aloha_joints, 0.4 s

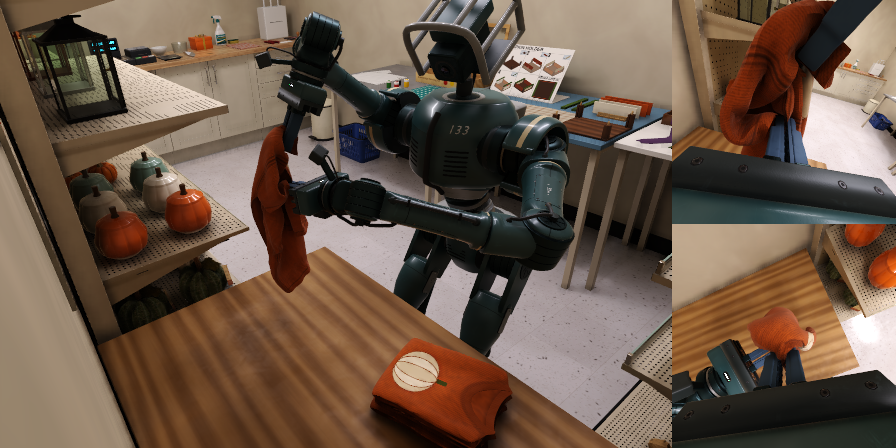R joints 130 9 -96 66 -79 98 69, 530 -42 1254, 41 -11 -90, -25 -97 0, 6. L joints 83 33 -71 84 140 -43 -56, 540 -31 1167, 8 -98 -17, -100 -8 -1, 3. Torso joints 376. Base. Camera 997 690 1551, -54 -69 -49, -76 64 -6
[1.454, 0.573, -1.233, 1.471, 2.446, -0.755, -0.981, 0.02, 2.263, 0.160, -1.668, 1.156, -1.370, 1.719, 1.211, 0.06, 0.376, 0.000, 0.000, 0.000]

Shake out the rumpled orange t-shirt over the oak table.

[1.454, 0.573, -1.233, 1.471, 2.446, -0.755, -0.980, 0.00, 2.263, 0.160, -1.669, 1.156, -1.370, 1.719, 1.211, 0.45, 0.376, 0.000, 0.000, 0.000]
